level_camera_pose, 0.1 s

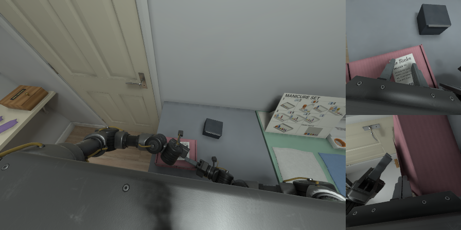R 81 703 159, -83 21 51, 18 98 -11, 0. L 58 678 240, 32 82 48, 83 1 -56, 44. Base. Head 8 56. Camera 800, 0 83 56, 100 0 0
R520676290417521551518598489000 L514669310532582548583501444044 B500500500 E500500

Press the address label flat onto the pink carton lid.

L514672310532582548583500444044
